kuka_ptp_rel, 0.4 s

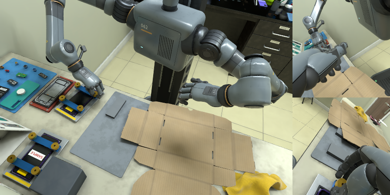R joints 95 88 -112 118 -42 43 105, 412 -132 870, -1 0 -100, -4 100 0, 21, tips 20 29 123, 25 64 124, 6 69 125, -14 43 57. L joints -12 67 45 134 137 -103 -30, 296 287 1003, -20 -11 -97, -12 99 -9, 0, tips 67 -95 79, 27 -81 105, 6 -85 111, -16 -79 106. Torso joints 545. Camera 755 349 1516, -55 -33 -77, -57 82 5

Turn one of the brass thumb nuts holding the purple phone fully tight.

R: PTP_REL {A1 -0.03, A2 0.16, A3 -0.04, A4 0.15, A5 0.03, A6 -0.05, A7 0.07}
R: GRIP(33.7)
R: SET_thumb({thumb_x -1.6, thumb_y -4.3, thumb_z 0.1})
R: SET_index({index_x -0.3, index_y 3.9, index_z 0.8})
R: SET_middle({middle_x 0.0, middle_y -0.2, middle_z 0.2})
R: SET_ring({ring_x 0.2, ring_y -1.6, ring_z 7.4})
